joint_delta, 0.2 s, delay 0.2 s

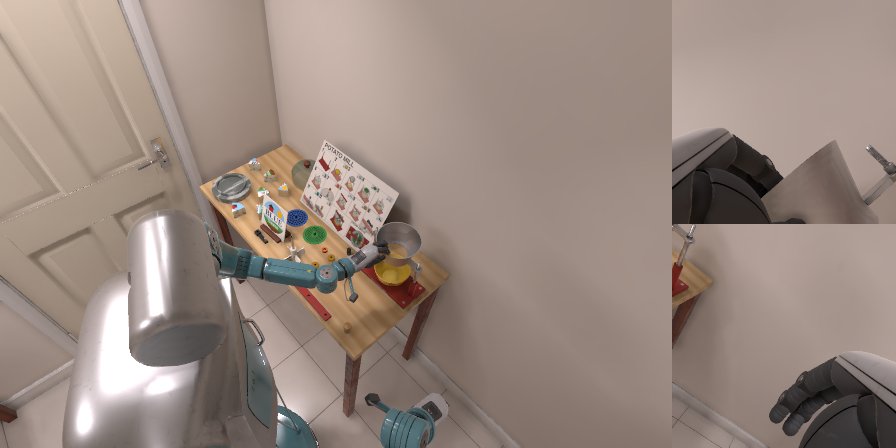R joints 42 39 -41 120 40 -86 35, 458 -163 290, -2 2 -100, 95 32 -2, 40, tips 16 20 124, 24 75 125, 7 75 125. L joints 8 28 -25 94 -63 -46 92, 554 339 211, 73 29 -62, -58 -22 -79, 2, tips 16 -41 122, 21 -57 122, 5 -58 120. Torso joints 454. Base. Camera 211 -335 1211, 17 64 -75, 97 -25 0

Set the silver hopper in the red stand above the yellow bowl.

R501501501501501499500500t500500500i500500500m500500500 L507490485451466502559498t502488495i500508497m500506497 B500500500
